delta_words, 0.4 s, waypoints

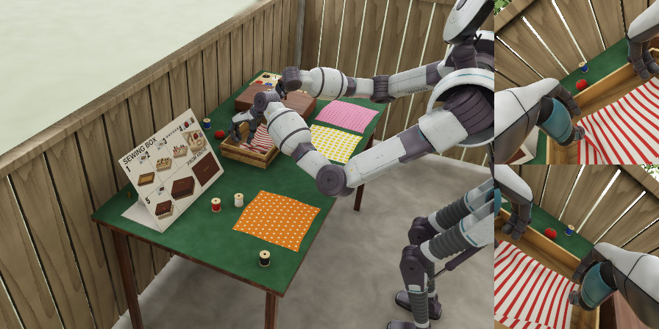R 88 1095 1905, 1 100 1, -89 0 45, 26, tips 21 35 153, 30 81 155, 6 81 154. L -9 1095 1732, 0 100 0, 89 0 -45, 27, tips 21 -35 153, 30 -81 155, 5 -83 155. Base. Camera 1158, 0 58 81, 100 -1 0

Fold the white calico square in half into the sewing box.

R right 21 up 43 near 15 tipaway 0 open 1t500500500i500500500m500500500 L right 21 up 44 near 15 tipaway 0 close 1t500500500i500500500m500502499 B500500500
